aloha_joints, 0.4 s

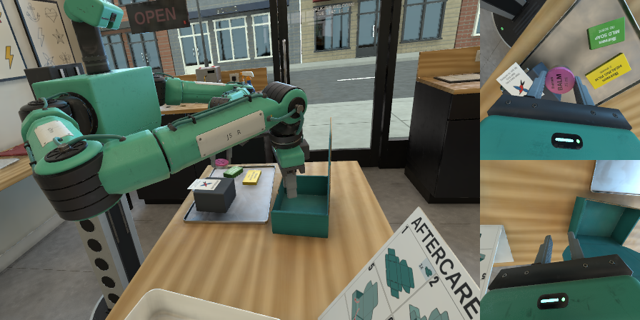R joints 85 40 -79 85 93 -91 26, 669 -216 204, 0 17 -98, -32 93 16, 31. L joints 75 40 -84 130 86 -94 42, 377 121 118, -14 0 -99, 74 66 -11, 52. Torso joints 623. Base. Camera 738 -801 525, -27 88 -38, 96 25 -11
[1.306, 0.694, -1.472, 2.274, 1.508, -1.647, 0.727, 0.47, 1.491, 0.703, -1.375, 1.486, 1.616, -1.581, 0.453, 0.28, 0.623, 0.000, 0.000, 0.000]

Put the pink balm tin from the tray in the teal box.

[1.349, 0.528, -1.437, 1.947, 1.492, -1.662, 0.889, 0.44, 1.491, 0.704, -1.375, 1.488, 1.616, -1.581, 0.454, 0.28, 0.623, 0.000, 0.000, 0.000]
